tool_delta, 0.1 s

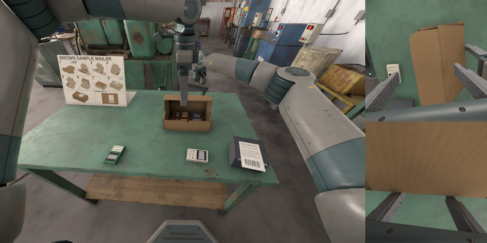R 43 430 601, -20 98 1, -98 -20 4, 90. L 8 263 447, 0 100 0, 5 0 100, 124. Base. Head 1 43. Camera 483, 0 69 73, 100 0 0

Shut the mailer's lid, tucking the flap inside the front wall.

R501500500 L500500508499500500500 B500500500
